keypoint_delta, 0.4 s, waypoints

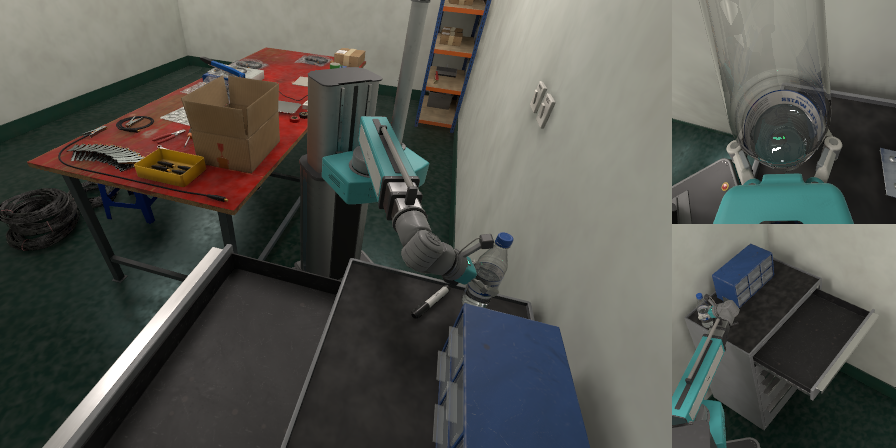R 390 584 540, 90 44 0, 0 0 -100, 56. Camera 774, 4 63 78, 100 -6 0

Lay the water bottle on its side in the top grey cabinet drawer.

R500459500501499491501499510
